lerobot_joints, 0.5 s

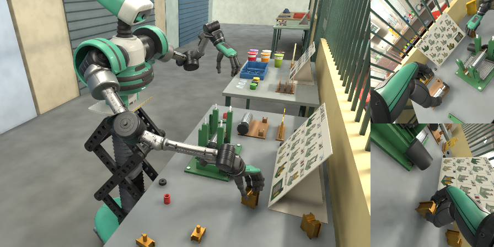R joints 51 30 -37 50 80 -61 -90, 636 -259 47, 33 -8 -94, 22 98 0, 23, tips 16 28 124, 21 67 125, 4 65 126, -12 64 122, -28 63 109. L joints 40 54 -11 130 66 -98 25, 422 221 335, 1 -1 -100, -94 34 -1, 62, tips 15 -8 124, 21 -86 126, 4 -85 126, -12 -86 122, -28 -90 109. Torso joints 315. Base. Camera 709 -1060 706, -32 84 -44, 93 36 -1
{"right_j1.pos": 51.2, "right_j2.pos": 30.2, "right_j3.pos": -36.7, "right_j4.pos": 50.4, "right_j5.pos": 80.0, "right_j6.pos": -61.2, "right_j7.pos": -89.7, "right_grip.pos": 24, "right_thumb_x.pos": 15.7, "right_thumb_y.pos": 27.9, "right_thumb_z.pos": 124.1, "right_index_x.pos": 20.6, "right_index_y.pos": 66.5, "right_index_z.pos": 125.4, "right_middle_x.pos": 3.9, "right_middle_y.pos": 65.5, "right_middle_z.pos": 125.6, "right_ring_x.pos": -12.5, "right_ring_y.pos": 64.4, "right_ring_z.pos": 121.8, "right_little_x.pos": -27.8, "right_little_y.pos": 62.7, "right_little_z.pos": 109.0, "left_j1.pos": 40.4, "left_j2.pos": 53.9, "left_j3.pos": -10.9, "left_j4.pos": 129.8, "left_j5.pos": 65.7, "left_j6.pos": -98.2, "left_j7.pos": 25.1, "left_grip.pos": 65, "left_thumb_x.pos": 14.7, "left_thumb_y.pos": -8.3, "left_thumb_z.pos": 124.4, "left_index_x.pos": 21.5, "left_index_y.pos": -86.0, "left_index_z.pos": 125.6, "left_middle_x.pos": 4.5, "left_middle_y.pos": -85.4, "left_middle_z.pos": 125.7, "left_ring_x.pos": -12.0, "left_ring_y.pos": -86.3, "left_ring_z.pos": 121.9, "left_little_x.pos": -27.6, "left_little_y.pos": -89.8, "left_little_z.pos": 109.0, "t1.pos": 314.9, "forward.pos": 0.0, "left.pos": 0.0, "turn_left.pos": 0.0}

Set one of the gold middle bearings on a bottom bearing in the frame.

{"right_j1.pos": 48.8, "right_j2.pos": 36.1, "right_j3.pos": -37.8, "right_j4.pos": 66.9, "right_j5.pos": 80.6, "right_j6.pos": -63.2, "right_j7.pos": -79.1, "right_grip.pos": 8, "right_thumb_x.pos": 16.4, "right_thumb_y.pos": 53.8, "right_thumb_z.pos": 115.2, "right_index_x.pos": 20.3, "right_index_y.pos": 52.0, "right_index_z.pos": 120.9, "right_middle_x.pos": 4.3, "right_middle_y.pos": 56.0, "right_middle_z.pos": 122.3, "right_ring_x.pos": -12.3, "right_ring_y.pos": 60.9, "right_ring_z.pos": 120.7, "right_little_x.pos": -27.8, "right_little_y.pos": 63.1, "right_little_z.pos": 109.1, "left_j1.pos": 40.1, "left_j2.pos": 54.0, "left_j3.pos": -10.6, "left_j4.pos": 129.9, "left_j5.pos": 65.8, "left_j6.pos": -98.0, "left_j7.pos": 25.1, "left_grip.pos": 65, "left_thumb_x.pos": 14.7, "left_thumb_y.pos": -8.6, "left_thumb_z.pos": 124.4, "left_index_x.pos": 21.5, "left_index_y.pos": -85.8, "left_index_z.pos": 125.7, "left_middle_x.pos": 4.5, "left_middle_y.pos": -86.1, "left_middle_z.pos": 125.7, "left_ring_x.pos": -12.0, "left_ring_y.pos": -86.2, "left_ring_z.pos": 121.8, "left_little_x.pos": -27.6, "left_little_y.pos": -89.9, "left_little_z.pos": 109.1, "t1.pos": 315.6, "forward.pos": 0.0, "left.pos": 0.0, "turn_left.pos": 0.0}
